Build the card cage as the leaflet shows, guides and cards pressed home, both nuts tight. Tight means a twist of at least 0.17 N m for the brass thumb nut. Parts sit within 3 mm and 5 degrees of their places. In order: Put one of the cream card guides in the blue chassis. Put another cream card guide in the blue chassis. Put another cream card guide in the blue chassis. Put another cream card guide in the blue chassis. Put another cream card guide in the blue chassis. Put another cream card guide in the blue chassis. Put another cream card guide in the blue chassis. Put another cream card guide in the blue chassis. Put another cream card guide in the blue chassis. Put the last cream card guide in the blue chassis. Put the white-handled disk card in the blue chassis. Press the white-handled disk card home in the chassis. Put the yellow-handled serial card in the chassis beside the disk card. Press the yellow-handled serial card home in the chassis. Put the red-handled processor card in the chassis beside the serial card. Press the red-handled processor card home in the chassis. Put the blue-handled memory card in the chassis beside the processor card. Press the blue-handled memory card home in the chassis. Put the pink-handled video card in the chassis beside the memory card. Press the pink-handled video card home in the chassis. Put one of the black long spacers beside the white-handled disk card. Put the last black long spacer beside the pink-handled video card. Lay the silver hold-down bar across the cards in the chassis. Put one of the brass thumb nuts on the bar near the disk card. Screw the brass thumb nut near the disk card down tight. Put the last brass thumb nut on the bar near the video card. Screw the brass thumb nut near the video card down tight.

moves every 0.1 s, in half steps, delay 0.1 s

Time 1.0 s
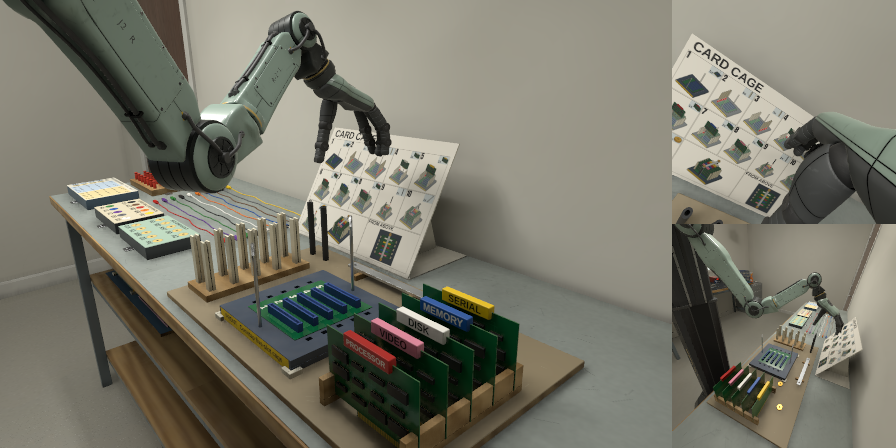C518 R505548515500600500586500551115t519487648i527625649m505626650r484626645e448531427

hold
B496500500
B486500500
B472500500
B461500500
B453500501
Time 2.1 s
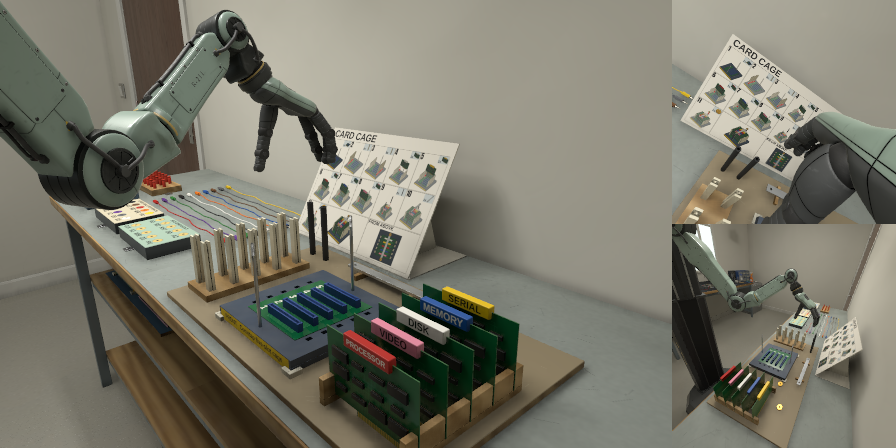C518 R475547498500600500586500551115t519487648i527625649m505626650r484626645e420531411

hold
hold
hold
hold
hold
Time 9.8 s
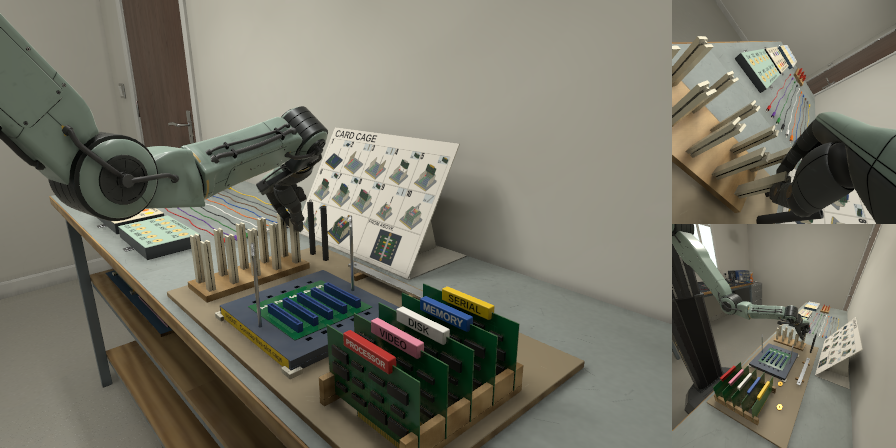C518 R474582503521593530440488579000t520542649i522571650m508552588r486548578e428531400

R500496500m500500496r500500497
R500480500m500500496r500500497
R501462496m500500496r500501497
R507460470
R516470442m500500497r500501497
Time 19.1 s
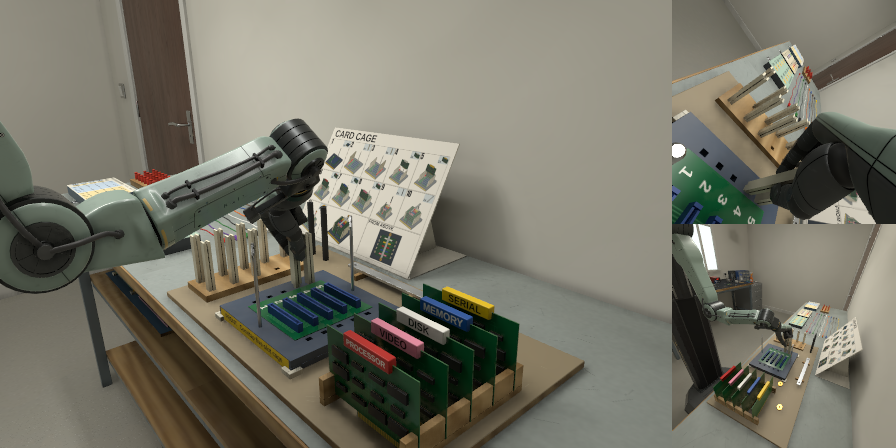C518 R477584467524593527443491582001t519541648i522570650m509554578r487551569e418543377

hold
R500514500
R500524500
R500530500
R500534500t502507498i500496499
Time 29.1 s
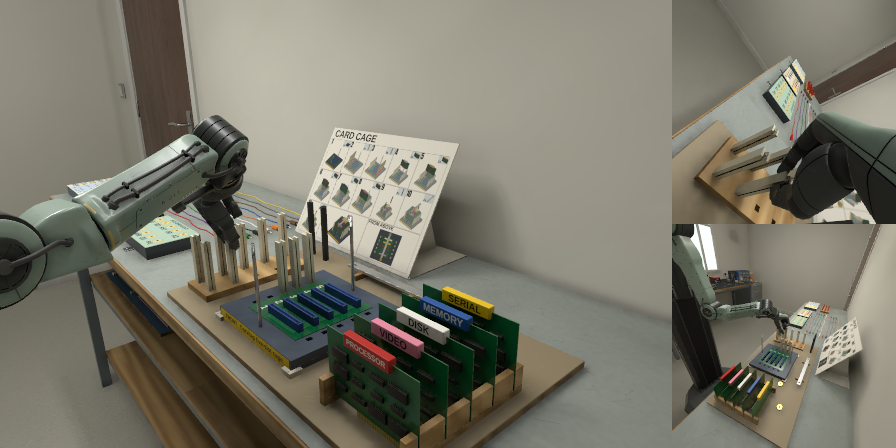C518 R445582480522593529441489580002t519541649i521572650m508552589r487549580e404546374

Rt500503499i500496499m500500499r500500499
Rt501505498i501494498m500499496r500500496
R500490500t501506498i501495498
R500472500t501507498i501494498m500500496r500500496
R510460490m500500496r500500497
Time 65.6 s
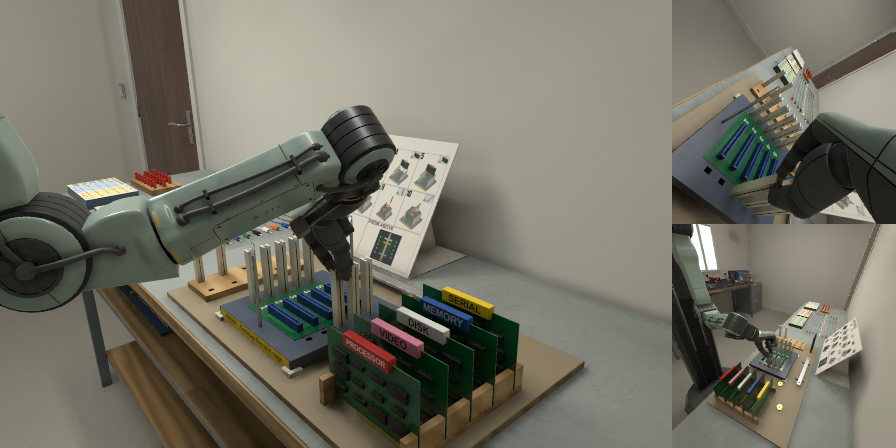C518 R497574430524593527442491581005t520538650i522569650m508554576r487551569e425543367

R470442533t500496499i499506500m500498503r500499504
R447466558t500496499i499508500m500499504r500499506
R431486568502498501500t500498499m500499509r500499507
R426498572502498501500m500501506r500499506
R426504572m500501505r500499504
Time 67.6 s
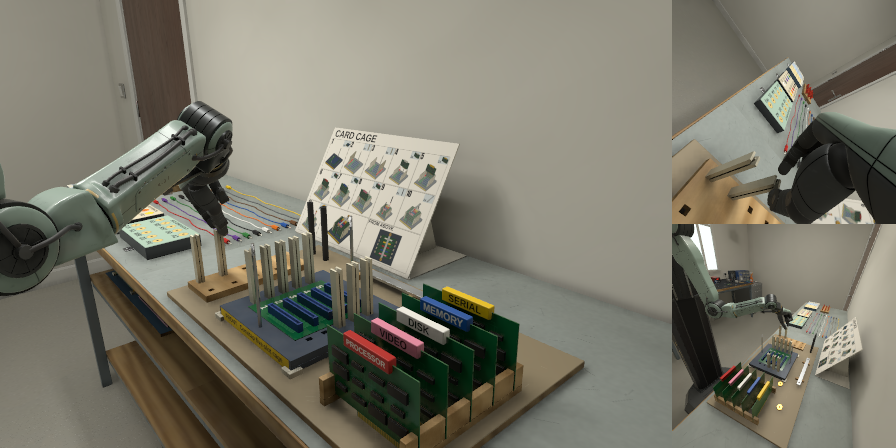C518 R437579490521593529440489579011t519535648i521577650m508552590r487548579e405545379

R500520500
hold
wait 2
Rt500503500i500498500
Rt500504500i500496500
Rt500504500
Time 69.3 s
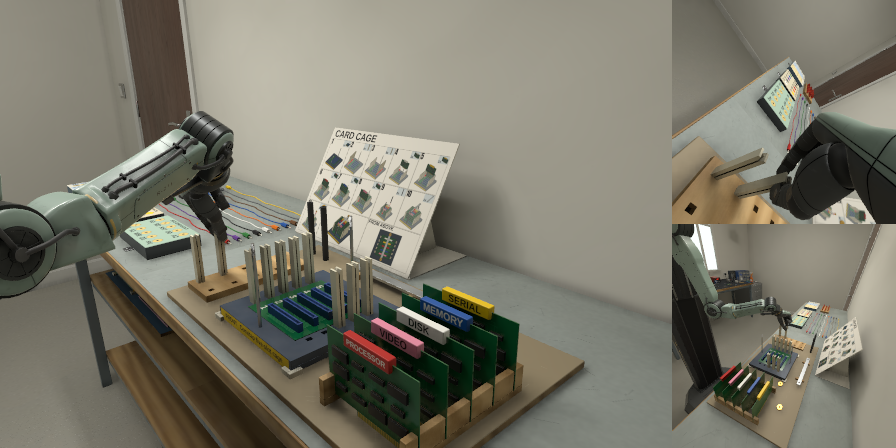C518 R437580490521593530440489579000t520541648i521570650m508551586r487548576e404545379

R500412500m500500496r500500497
R506400495m500500496r500500497
R514400485
R527412468m500501497r500501498
R545432446
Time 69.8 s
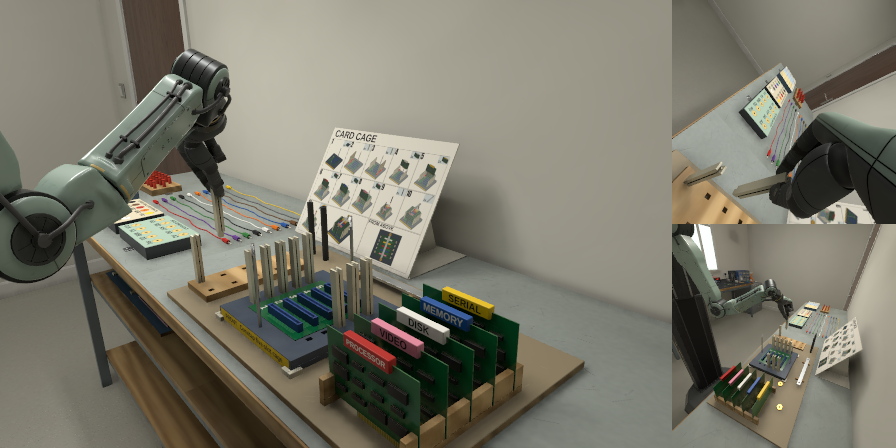C518 R440553486522593530440488579001t520541649i522570650m508552579r487549571e409543385

R559456432
R566480422m500501499r499502499
R568498419
R568506419
R568506419
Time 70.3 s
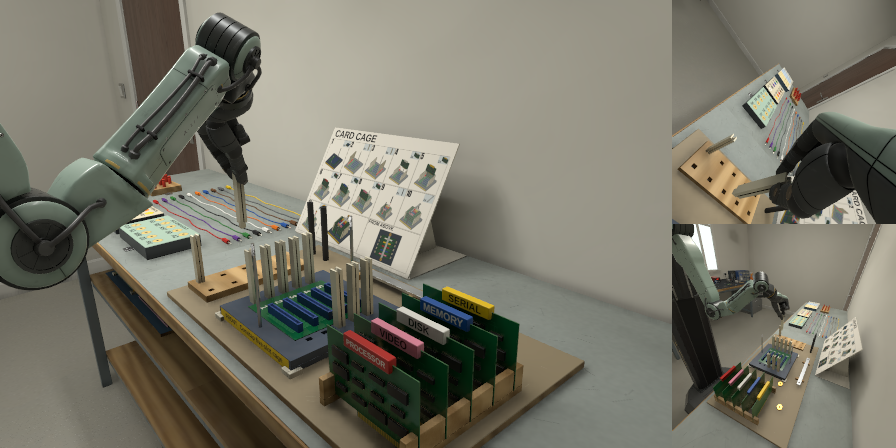C518 R458547465521593530440488579001t520541649i522570650m508554578r486551570e415544378

R570506417
R570508417
R570508417
R570508417
R568512419
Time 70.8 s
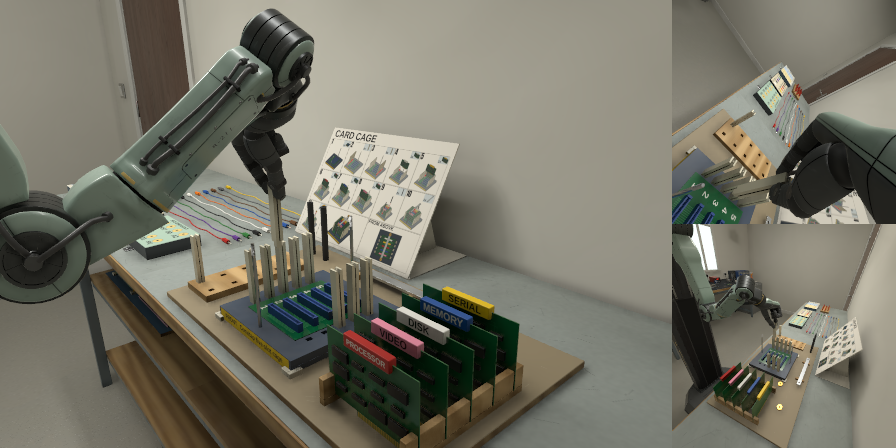C518 R476549443521593530440488579001t520541649i522570650m508554578r486551570e421543372

R566526422
R560546427
R548568443
R530588463
R514590481
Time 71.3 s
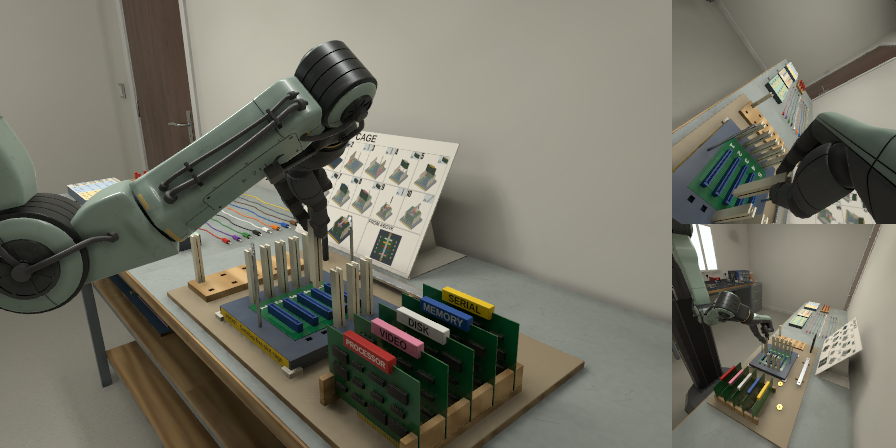C518 R491564426521593530440488579001t520541649i522570650m508554578r486551570e424543366

R505574494
R501548498
R498522499
hold
hold
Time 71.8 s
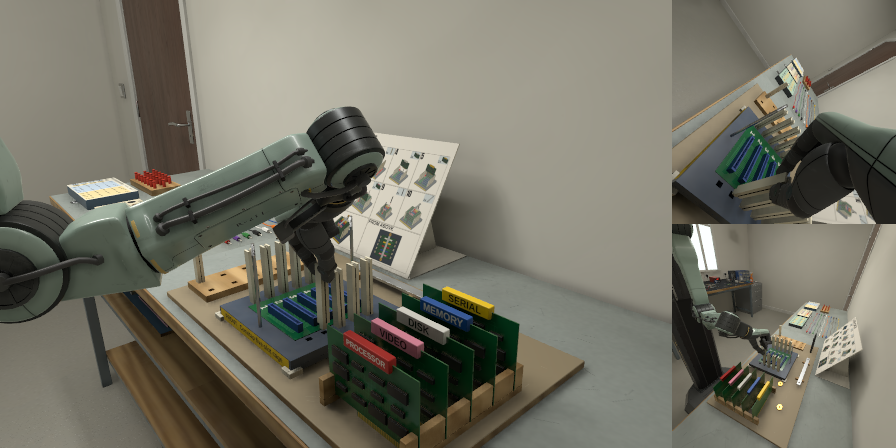C518 R491575425521593530440488579001t520541649i522570650m508554578r486551570e421544365

hold
R500502500500502500500
R501504498498504499500
R501506498498504499500
R500508500
R500520500
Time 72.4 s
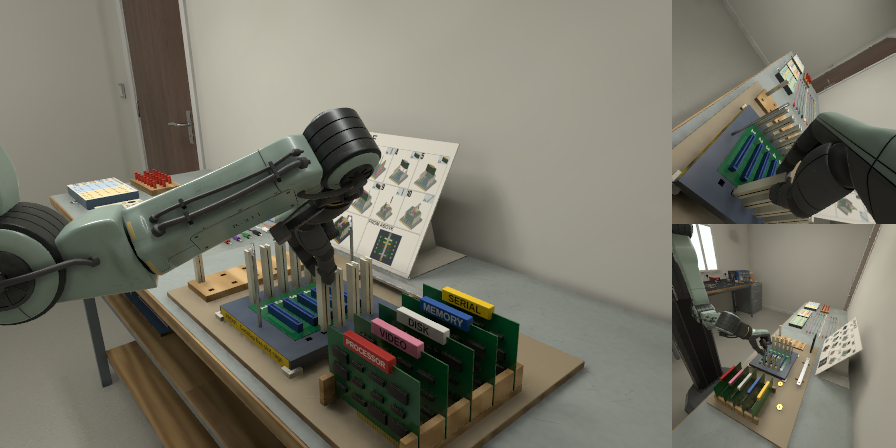C518 R491576425522593528442489581001t520541649i522570650m508554578r486551570e420544364

R500532500
R500538500
R500534500
R500522500
hold
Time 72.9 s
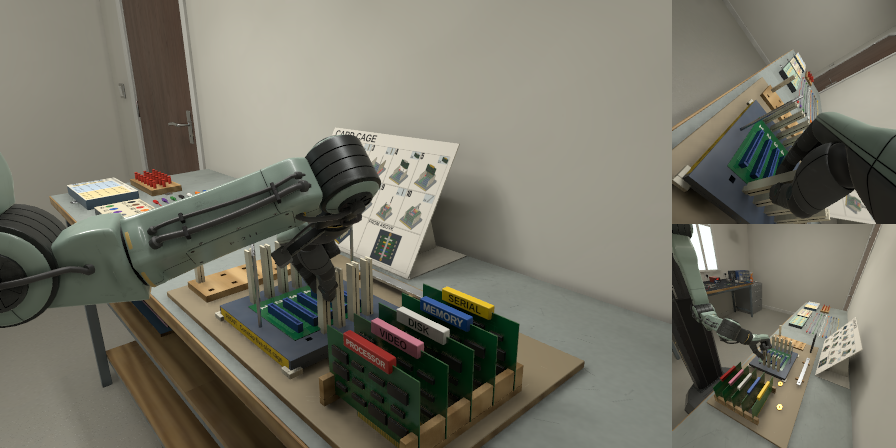C518 R491584425522593528442489581001t520541649i522570650m508554577r486551570e419545364

hold
R499516502
R499524502
R500528500
R500534500
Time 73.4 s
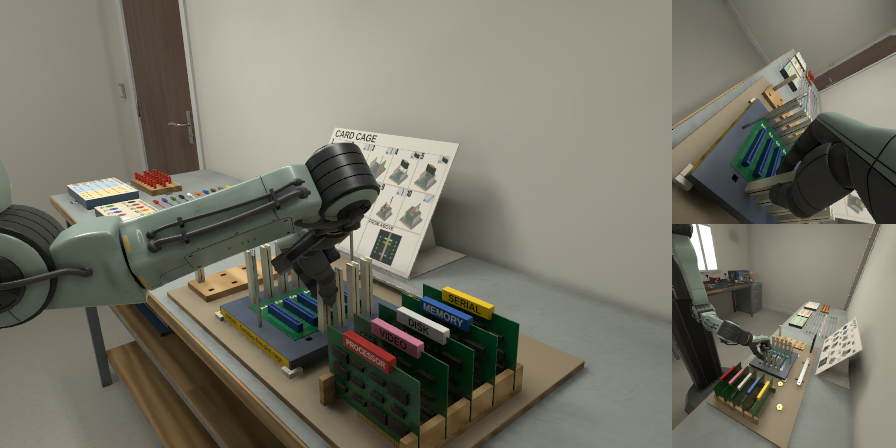C518 R491585425523593529442489581002t519541649i522569650m508554576r486551570e418545364

R500532500
hold
hold
R500500500t500503499i500498499m500499502
R500474500t500499500i500499500m500500501
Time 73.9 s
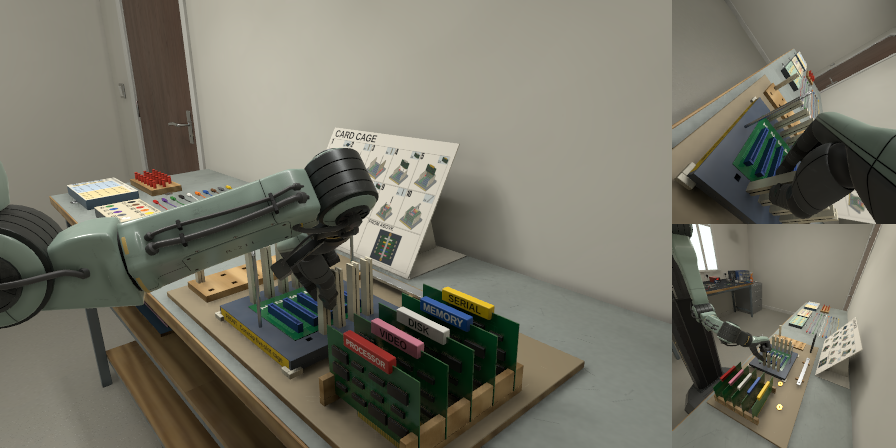C518 R491586425523593529442490581002t519540649i522569650m508555576r486551570e418545364

R503446502i500500499
R500426500i500501500
R493422502t500499500
R487424510t500499500i500502500
R465446534t500496500i499506500m500498504r500499504
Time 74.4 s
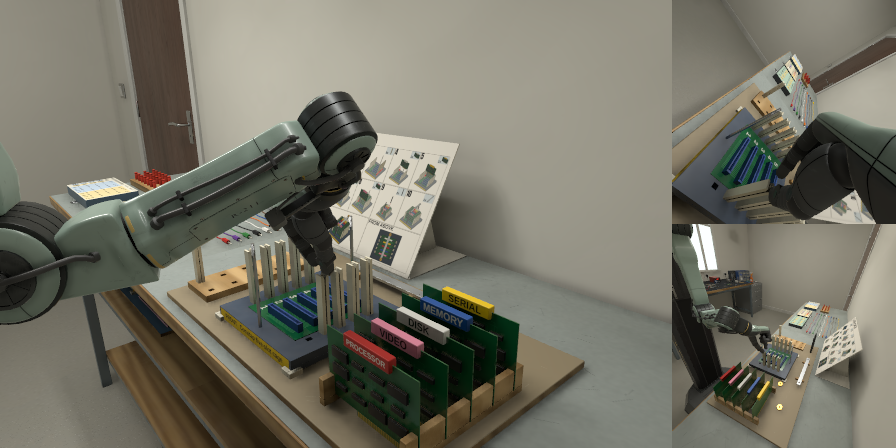C518 R490569425523593528442490581005t519539649i522571650m508555576r486551570e420544365

R440474557i499506500m500500505r500499506
R425492566m500499508r501498507
R422498567502498501500m500500504r501499505
R424502568m500497506r500499504
R424504568m499498505
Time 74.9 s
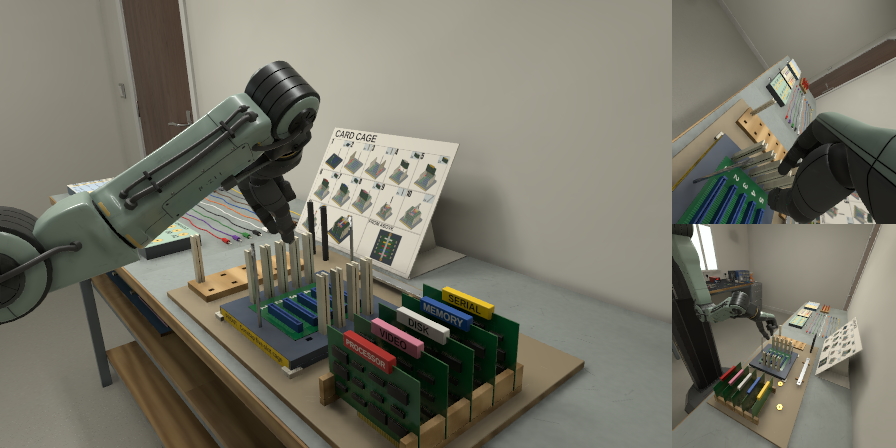C518 R471564443522593528442490581011t519535649i521577650m508553584r487549578e411546367

R425504566
R424502568m500501502r500500501
R423502570503498500500m500501502
R424502568
R424502568
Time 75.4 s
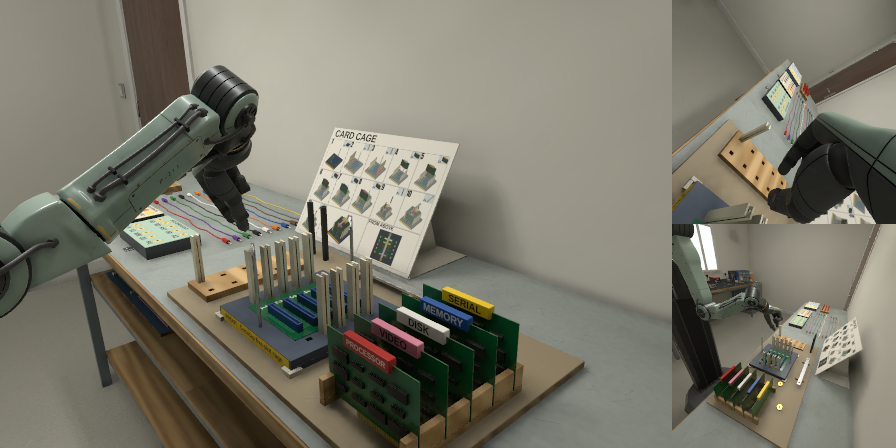C518 R450564462522593528441490580010t519535649i521577650m508552589r486549580e403547369

R426502569502498501500
R426504569
R428510566
R440534553
R458556536
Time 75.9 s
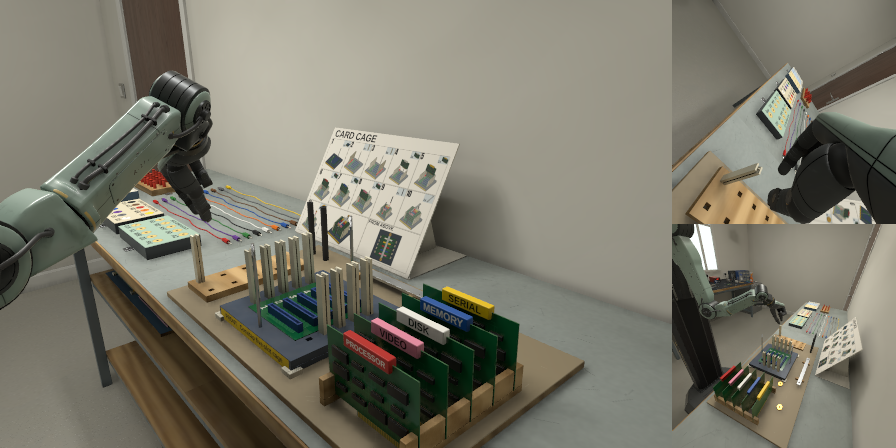C518 R432566479522593528441490580010t519535649i521577650m508552590r486549580e401547372

R478558519
R495550506
R503542500
R501536498
R498522499
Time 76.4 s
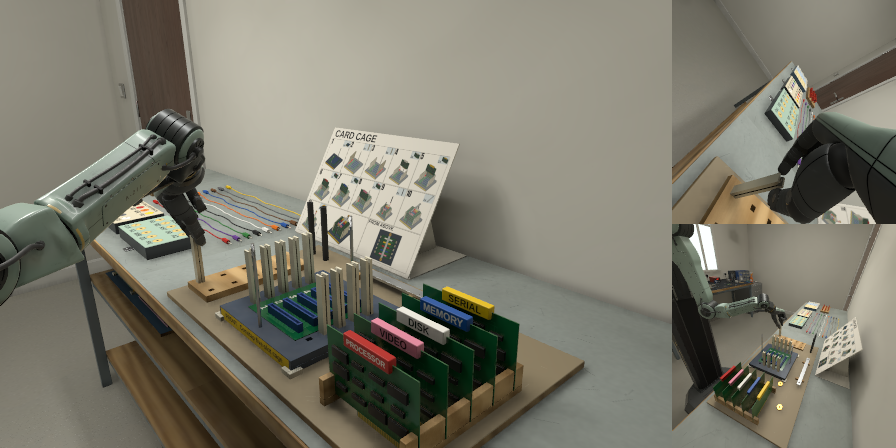C518 R428581482522593529441489580010t519535649i521577650m508552590r486549580e398548370

hold
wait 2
Rt500504500i500497500
Rt500506500i500495500
Rt500506500
Rt500506500i500495500
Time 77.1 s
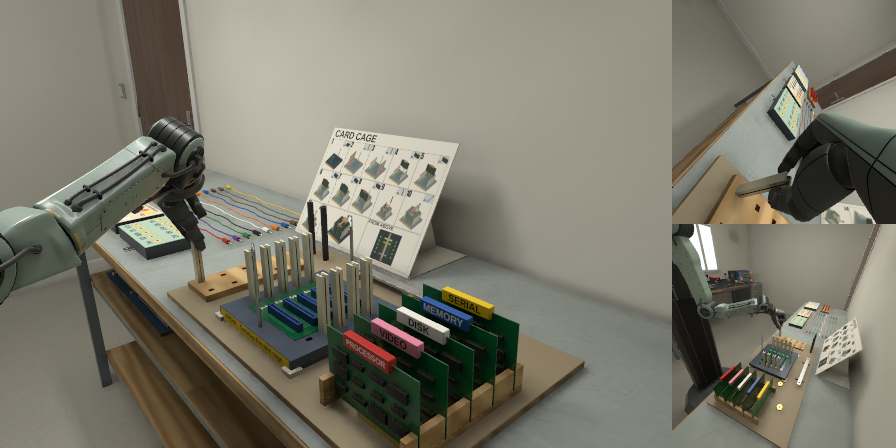C518 R427582482522593529441489580006t519538649i521575650m508552590r486549580e398548370

Rt500505500i501495500
Rt500501499i500499499
Rt501505498i501495498m500500498r500500498
Rt501507498i501494498m500499496r500500496
R500486500
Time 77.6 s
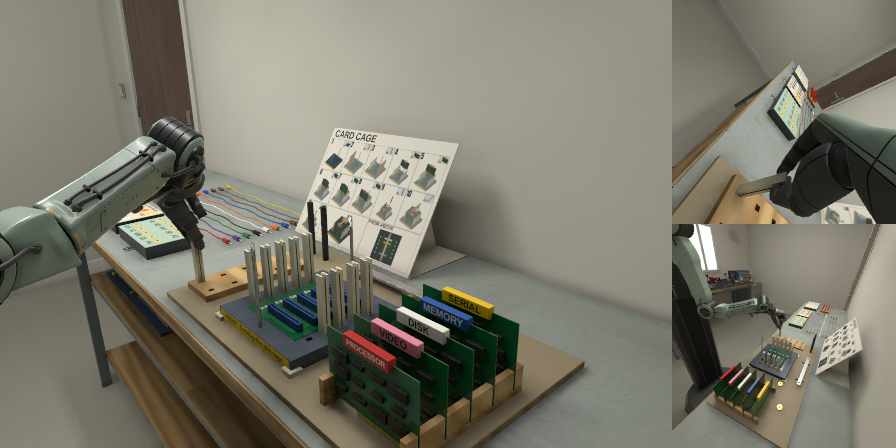C518 R427582482522593529441489580001t519542649i521571650m508552589r486549579e398548370

R500464500t501506498m500500496r500500496
R501436498m500500496r500500497
R500412500m500500496r500500497
R505402496m500500496r500501497
R515398486
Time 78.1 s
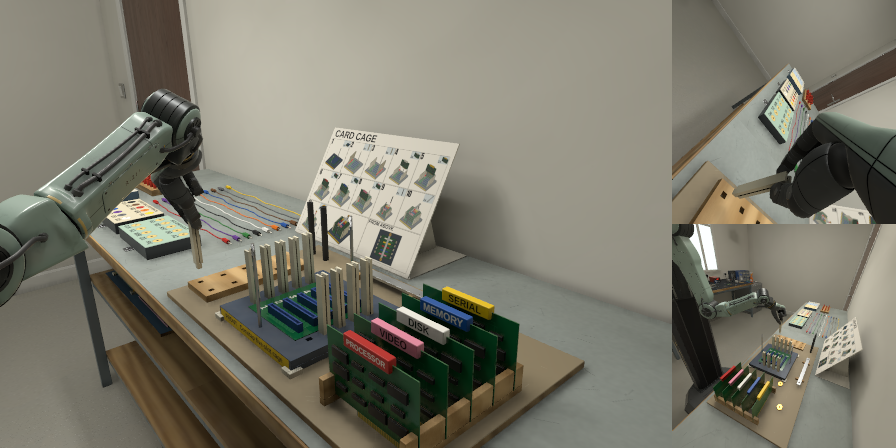C518 R427569482522593529441489580000t520542648i522571650m508552583r486549573e400547373

R530410470m500501497r500501497
R547430450
R562456434
R569482424
R573498422
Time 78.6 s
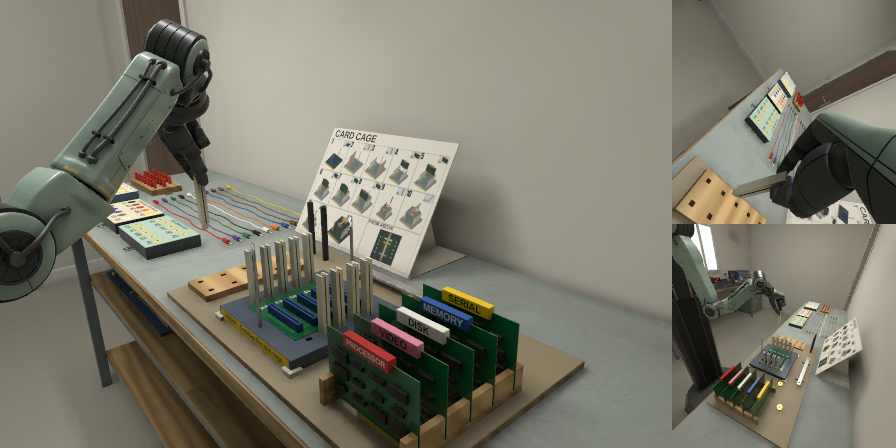C518 R439547470522593530440488580001t520542648i522571650m508553579r486550570e407546375

R574504421
R573506422
R573506422
R574506421
R574506421
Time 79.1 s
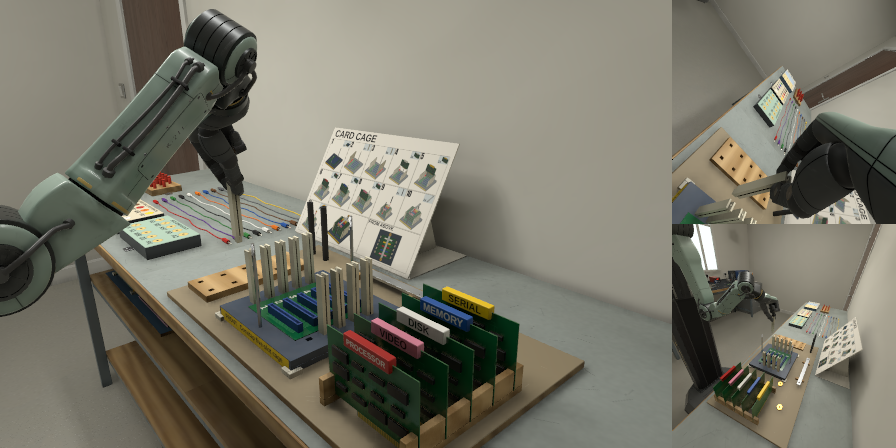C518 R457548450522593530440488579001t520542648i522571650m508553579r486550570e410546370

R573508422
R573512422
R571526426
R566546432
R551568446
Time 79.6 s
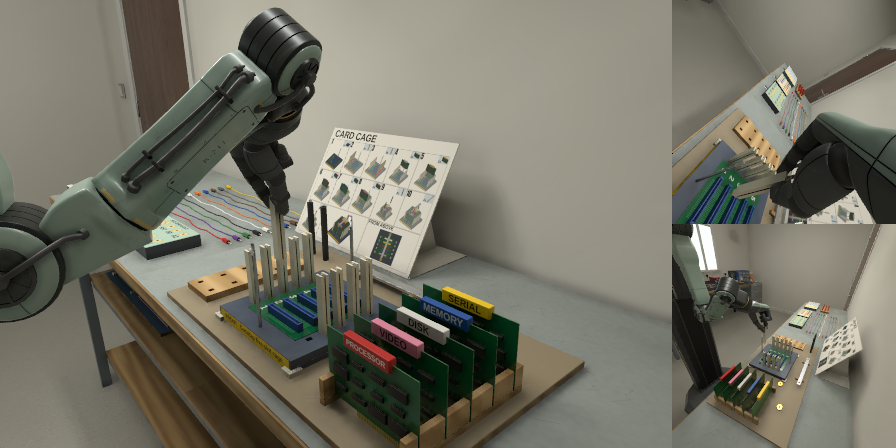C518 R479552427521593530440488579001t520542648i522571650m508553579r486550570e419545365

R532588464
R516590482
R505576494
R501550498
R500522500
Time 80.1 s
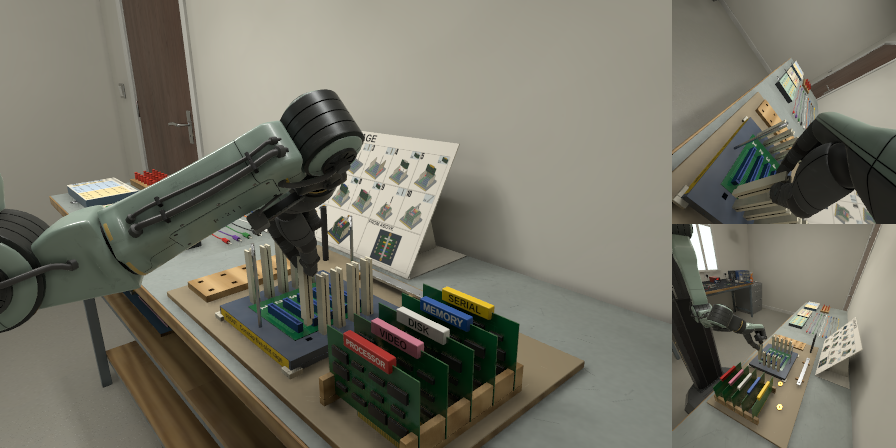C518 R485573420521593529440489579001t520542648i522571650m508553579r486550570e415546362

R500504500500500500500
hold
hold
R500502500500502500500
R501506498502502501500
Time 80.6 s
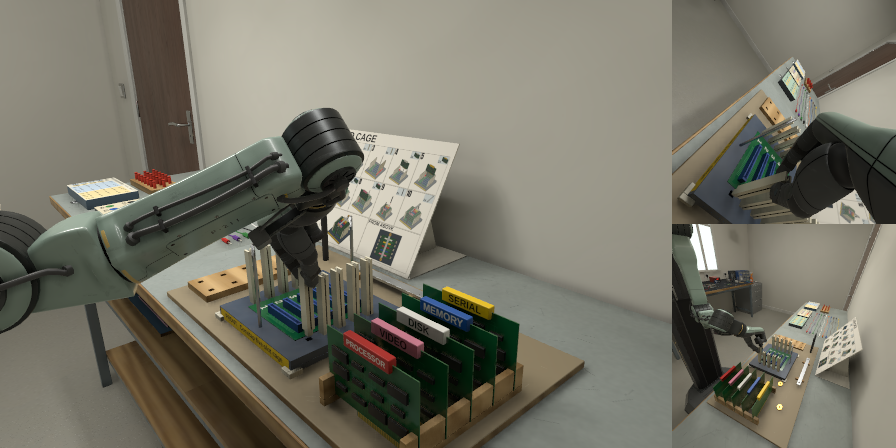C518 R485575420521593529440489580001t520542648i522571650m508553579r486550570e415546362

R501508498
R500510500
R500520500
R500532500
R498538499
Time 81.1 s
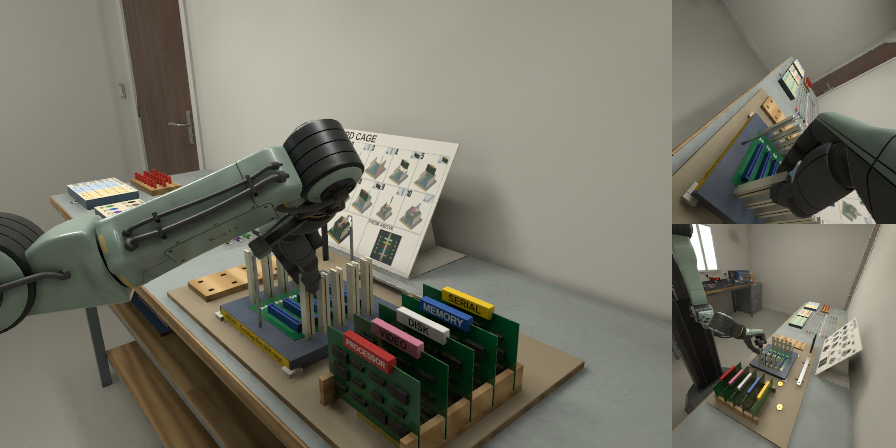C518 R486579420521593530441488580000t519543648i522571650m508553579r486550570e414546362

R500534500
R500520500
hold
hold
R500514500
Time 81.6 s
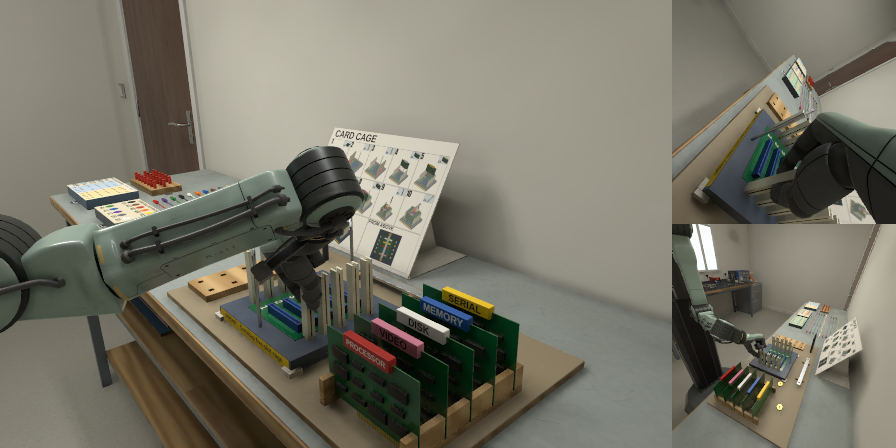C518 R486584420521593530441488580000t519543648i522571650m508553579r486550570e413546362

R500524500
R500528500
R499534502
hold
R500528500
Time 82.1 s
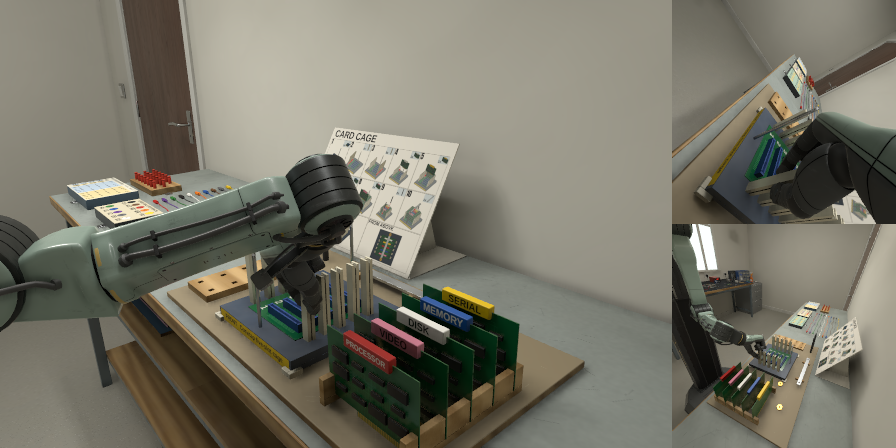C518 R485586420522593531441487580001t519542648i522570650m508554576r486550570e413546362

hold
hold
R500500500t500503499i500498499m500500501
R500474500t500499500i500499500
R503444502i500500499
R501424498500502500500i500501500
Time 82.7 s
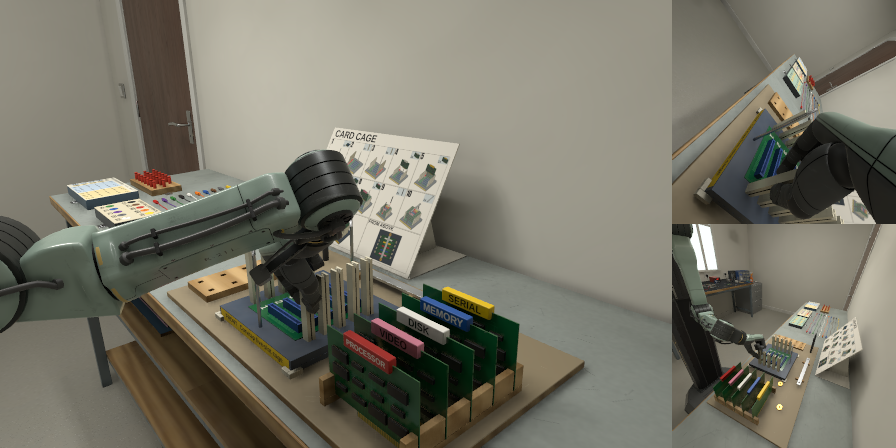C518 R486582420521593530441488580003t519541648i521571650m508554577r486550570e414546362

R501418496500506500500t500499500
R508418493500512497500i500501500
R521440486501524496500t500496500i499504500m500500502r500499504
R531468478499538494500m500497506r500499507
R534488475498544493500m500499505r500499507
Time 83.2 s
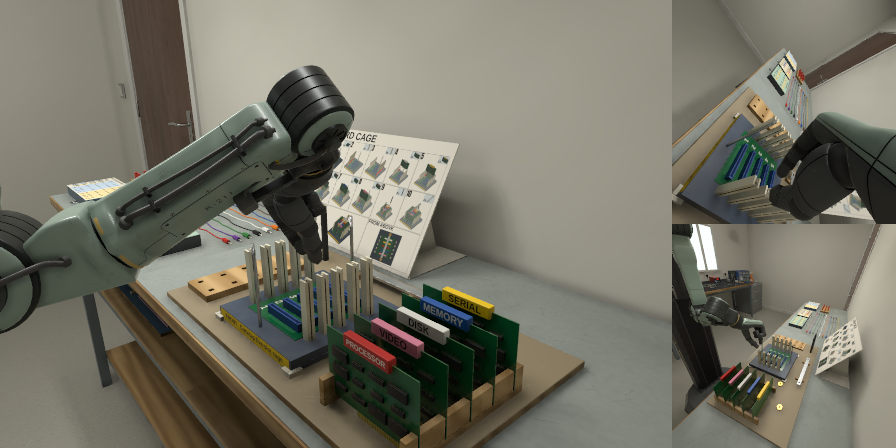C518 R488563418526593527450489586005t519539648i521573650m508554578r486550570e415546362

R532498477498544493500m500497506r500499505
R531504476499544492500m500498505r500500503
R534506475497544490500m500499504r500500502
R535508476497544490500
R535508476497544490500m500501502r500500501
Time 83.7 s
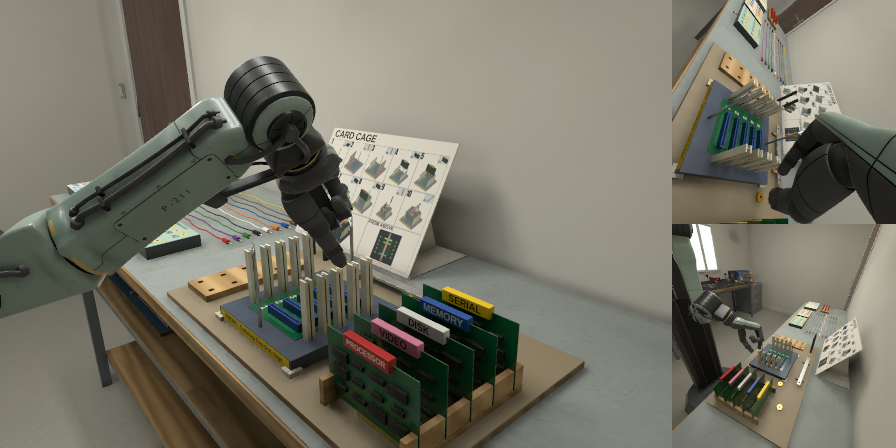C518 R498562410540591511489493599007t519537648i521576650m508550586r486549579e407548360

R534508475499544492500
R535508476499544492500m500501502
R534508478496544492500
R534508478496544492500m500501501
R537508478497546490500
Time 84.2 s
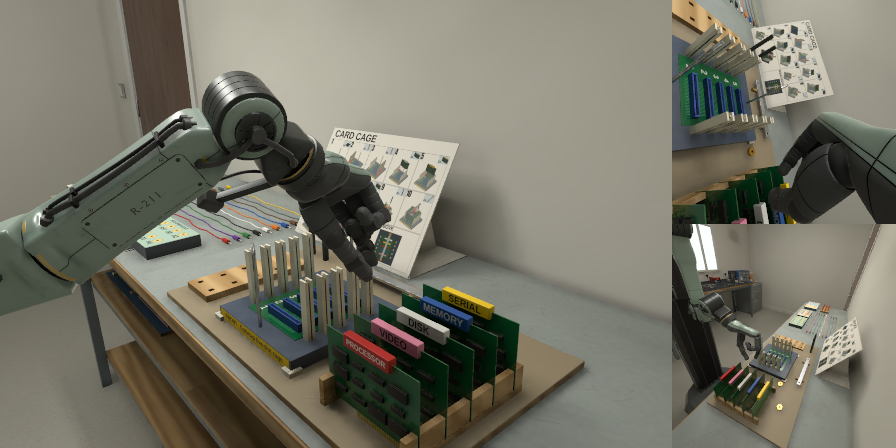C518 R509564402546588488535494594008t519537648i521576650m508552589r486548580e400548359

R537508478497546490500
R537508478497544490500
R538508476497544490500
R537518478496542492500
R534530481496540492500
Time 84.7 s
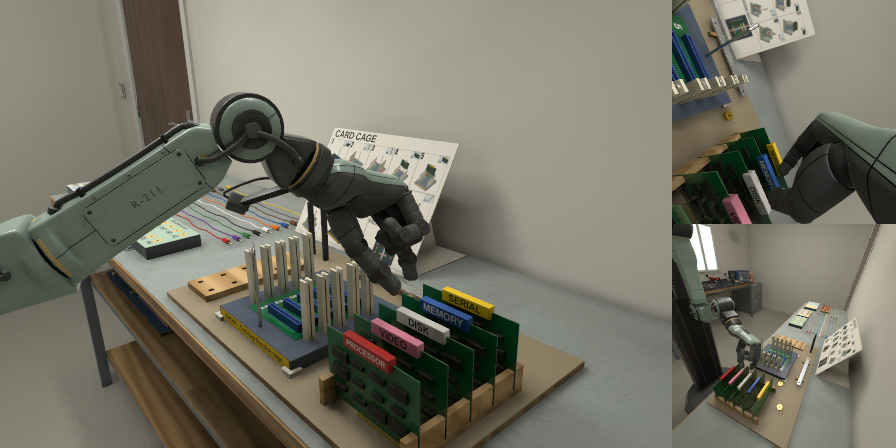C518 R519566395543584467570492571008t519537648i521576650m508552589r486549580e401548361

R522542487496528495500
R509550494498512496500
R501548498
R498538499
R500520500
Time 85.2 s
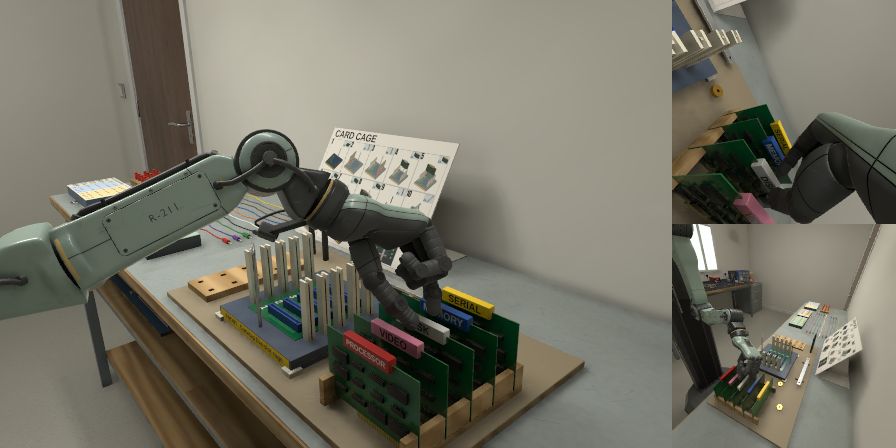C518 R523577392539582459581491558008t519537648i521576650m508552589r486549580e401548361

R500508500
hold
hold
R500502500t501500500i500499500
R502504501t501504500i500496500
hold
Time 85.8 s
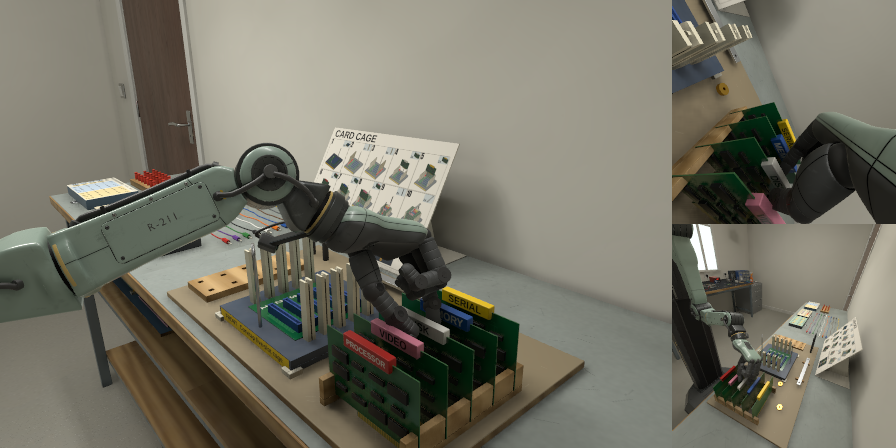C518 R523580392539582459581491558007t519538648i521575650m508552589r486549580e401548361

Ri501495500
Rt501503500i501495500
Ri500495500
Rt500503500i500495500
Rt500503499i500495498r500500499
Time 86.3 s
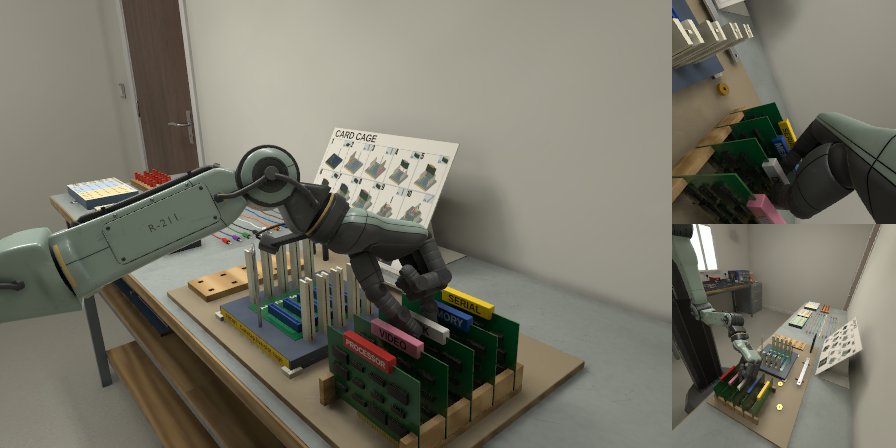C518 R523580392540582459581490558000t519541648i521570651m508552589r486549580e401548361

Rt501509497i502490496m500500497r500500497
Rt502514495i503486494m500499496r500500496
Rt501513496m500500496
R497496500t501513496i502486495m500500496r500500497
R497476500m500500496r500500497
